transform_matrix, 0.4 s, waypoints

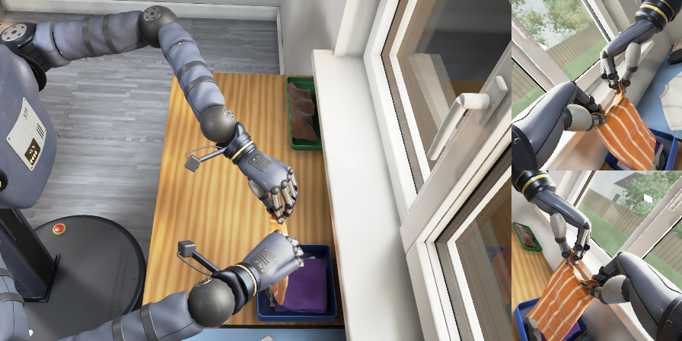R 672 -263 1034, 35 39 -85, 65 56 52, 0, tips 15 39 125, 21 51 126, 4 50 125, -12 47 121, -27 49 110. L 669 -181 1033, 36 -38 -85, -66 54 -52, 0, tips 15 -39 126, 22 -53 127, 4 -50 126, -13 -47 122, -27 -49 109. Base. Camera 577 -668 1846, 4 59 -80, 100 0 5
right matrix: -0.676 0.649 0.348 0.672 0.734 0.558 0.387 -0.263 0.057 0.517 -0.854 1.034; gripper: 0.000; thumb: 0.015 0.039 0.125; index: 0.021 0.051 0.126; middle: 0.004 0.050 0.125; ring: -0.012 0.047 0.121; little: -0.027 0.049 0.110
left matrix: -0.661 -0.659 0.358 0.669 -0.748 0.544 -0.379 -0.181 0.055 -0.519 -0.853 1.033; gripper: 0.000; thumb: 0.015 -0.039 0.126; index: 0.022 -0.053 0.127; middle: 0.004 -0.050 0.126; ring: -0.013 -0.047 0.122; little: -0.027 -0.049 0.109
base: 0.000 0.000 0.000

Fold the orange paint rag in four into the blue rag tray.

right matrix: -0.678 0.646 0.351 0.663 0.733 0.557 0.390 -0.263 0.057 0.522 -0.851 1.035; thumb: 0.017 0.062 0.116; index: 0.020 0.037 0.120; middle: 0.004 0.044 0.122
left matrix: -0.661 -0.660 0.357 0.662 -0.748 0.544 -0.380 -0.181 0.056 -0.518 -0.853 1.034; thumb: 0.016 -0.053 0.121; index: 0.021 -0.044 0.124; middle: 0.004 -0.045 0.123; ring: -0.013 -0.046 0.122
base: 0.000 0.000 0.001
